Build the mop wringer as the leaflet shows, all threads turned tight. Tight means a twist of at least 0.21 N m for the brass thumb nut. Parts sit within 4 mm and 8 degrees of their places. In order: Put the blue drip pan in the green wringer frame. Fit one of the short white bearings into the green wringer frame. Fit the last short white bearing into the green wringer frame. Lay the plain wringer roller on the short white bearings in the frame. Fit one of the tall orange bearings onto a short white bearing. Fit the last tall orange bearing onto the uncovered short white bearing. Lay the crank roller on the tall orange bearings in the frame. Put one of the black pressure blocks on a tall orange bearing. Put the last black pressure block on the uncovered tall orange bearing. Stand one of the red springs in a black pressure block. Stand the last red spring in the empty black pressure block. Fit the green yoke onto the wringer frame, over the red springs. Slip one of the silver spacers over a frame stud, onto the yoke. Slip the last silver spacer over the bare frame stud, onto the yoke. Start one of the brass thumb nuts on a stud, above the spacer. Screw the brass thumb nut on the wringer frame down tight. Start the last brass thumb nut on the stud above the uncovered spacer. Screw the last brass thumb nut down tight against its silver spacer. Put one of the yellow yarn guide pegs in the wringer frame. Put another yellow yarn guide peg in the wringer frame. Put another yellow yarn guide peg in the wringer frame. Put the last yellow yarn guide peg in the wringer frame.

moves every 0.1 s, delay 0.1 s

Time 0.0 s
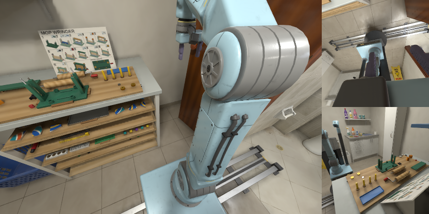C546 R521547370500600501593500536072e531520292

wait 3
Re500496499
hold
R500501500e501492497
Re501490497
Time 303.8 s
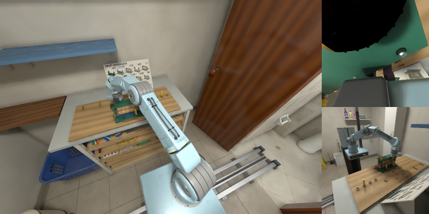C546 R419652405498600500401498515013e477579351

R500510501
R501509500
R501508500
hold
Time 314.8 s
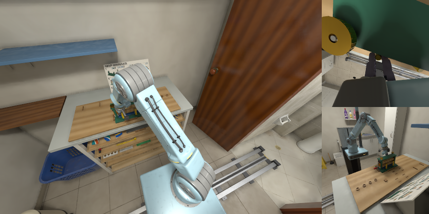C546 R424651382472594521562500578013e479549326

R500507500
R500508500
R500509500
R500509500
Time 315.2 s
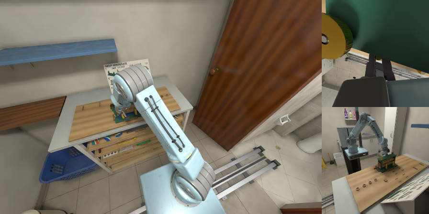C546 R424653382472594521562500578013e479550327

R500509500
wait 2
R500507500
R500504500
R500502500
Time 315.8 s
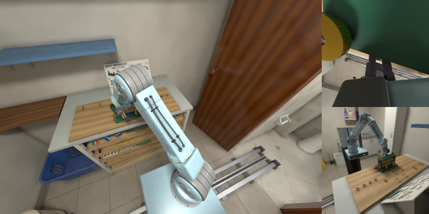C546 R424653382472594522562500578013e479550327

R500500500
R500499500
hold
hold
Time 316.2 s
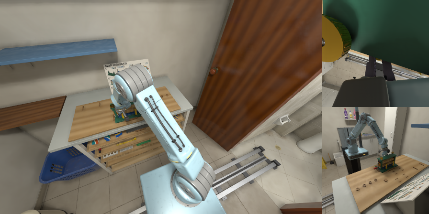C546 R424653382473594521562500578013e479550327

R500499499500500500510
R500499499500500500508
hold
hold
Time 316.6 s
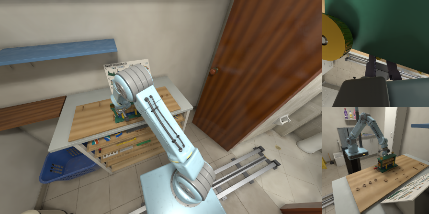C546 R424653382472594521562500578021e479550327

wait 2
R500500499
R499498498
R499487499
R499475500
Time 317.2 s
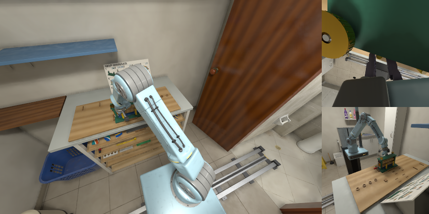C546 R424652381473594521562500578021e479550326

R500465500e506485483
R500460500e507484482
R499458500e510485484
R502459502e511486487
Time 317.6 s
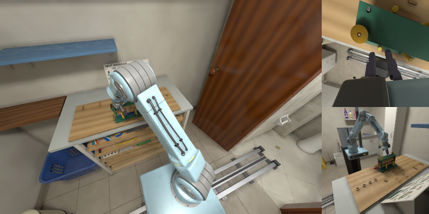C546 R424637381472594521562500578021e482544320

R512467506499503498500e512489492
R523477512498506497500
R536490519496510495500
R545502522493513493500
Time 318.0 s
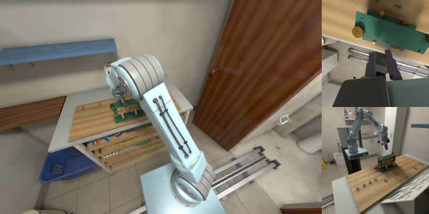C546 R431623385477595521567500574021e487539316

R549510524492515493500
R549513523492516494500
R547515522492515494500
R547517523491515494500
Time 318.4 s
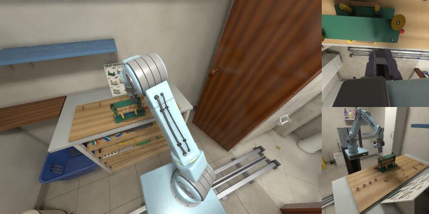C546 R452628395490599513582500557021e490540323

R545521521491515495500
R541525519492514496500
R529531514495509497500
R518537509497505498500
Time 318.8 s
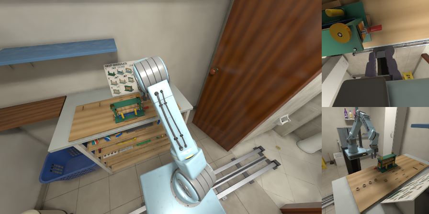C546 R470638404499600502592500539021e492547334

R507538503
R502537500e491517512
R500537500
R500536500
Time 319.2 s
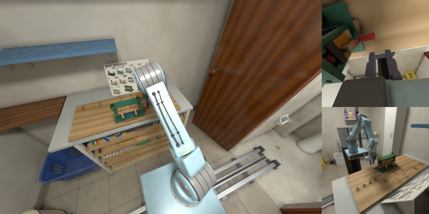C546 R473654406500600500593500536021e490554341

R500530500
R500521500
R500511499
hold
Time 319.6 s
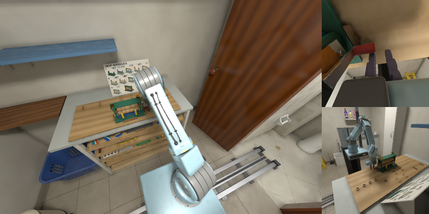C546 R473666406500600500593500536021e487561346

hold
hold
R499500503
R498500505
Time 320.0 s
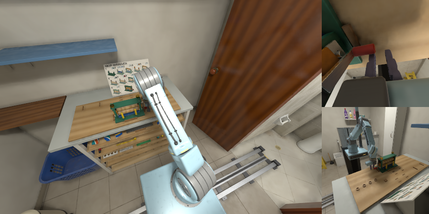C546 R473666406500600500593500536021e487561346

R498500505
R499500505
R499500505
R498500505
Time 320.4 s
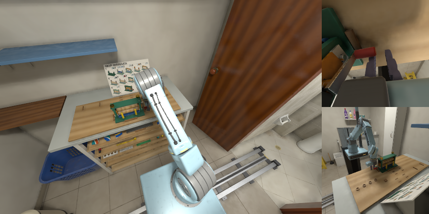C546 R473666408500600500593500536021e487562347

R498500505
R498500505
R499500503
hold
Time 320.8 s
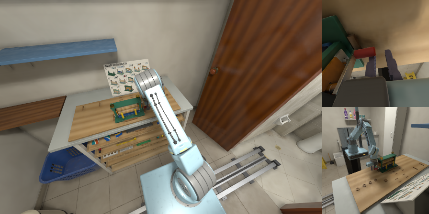C546 R472666410500600500593500536021e487564348

hold
R500499499
R501496498
R501487498
R500475499
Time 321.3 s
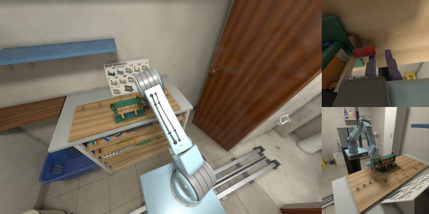C546 R472665410500600500593500536021e487563348

R499462499
R499454499500500500540
R500450498500500500540
R500449496499500500540
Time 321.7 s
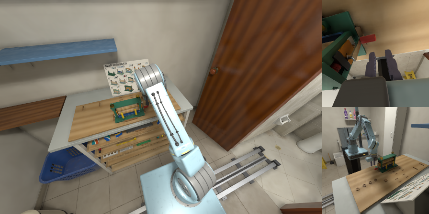C546 R472650409500600500593500536023e490556342

R498451493499500500538
R497451489
R495454482
R494458477
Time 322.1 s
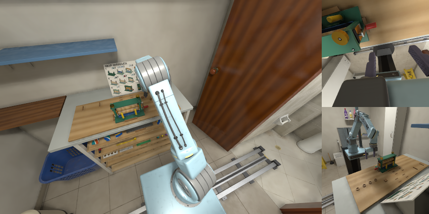C546 R471628406500600500593500536072e494546334

R493467470
R492476466
R493489472e501486476
R495500483
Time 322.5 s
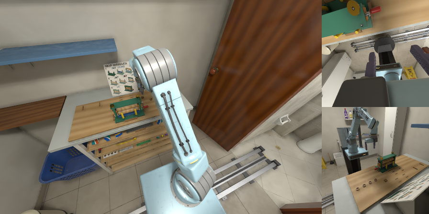C546 R469613393500600500593500536072e497536322

R497504493
hold
hold
R500500500
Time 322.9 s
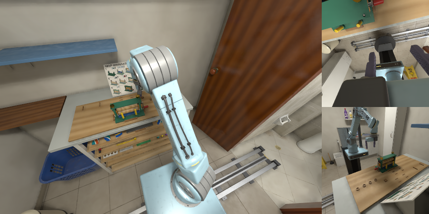C546 R467614389500600500593500536072e496535318

hold
hold
hold
hold
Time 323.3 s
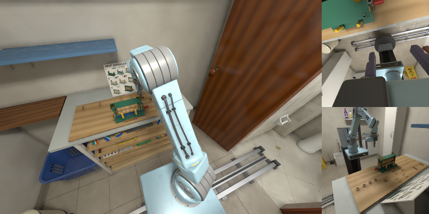C546 R467614389500600500593500536072e496535318

hold
hold
hold
hold
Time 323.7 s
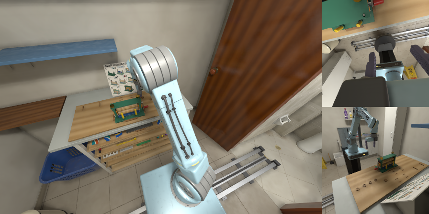C546 R467614389500600500593500536072e496535318

done
